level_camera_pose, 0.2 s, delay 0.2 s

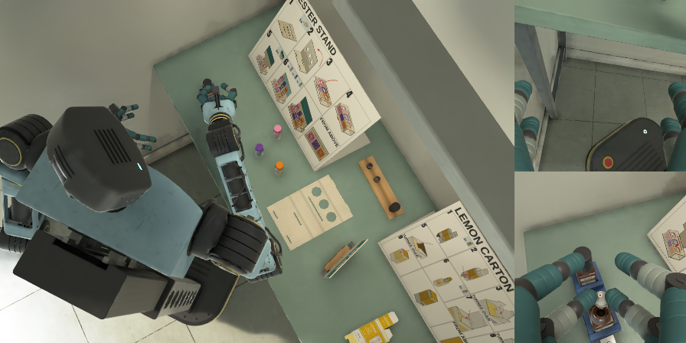R -105 1236 530, -12 58 81, 99 0 15, 25, tips 19 -21 131, 19 20 131, -19 12 131, -19 -11 130. L -342 1369 479, 72 64 26, 49 -21 -85, 112, tips 19 66 131, 19 -66 131, -19 -66 131, -19 66 131. Base. Camera 2177, 0 97 24, 100 0 0
R474809382488558581599500515025t500500500i500500500m500500500r500500500 L415842370572564526549479415112t500500500i500500500m500500500r500500500 B500500500

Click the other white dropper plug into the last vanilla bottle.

R474810382487558581599500516025m500486494r500514494
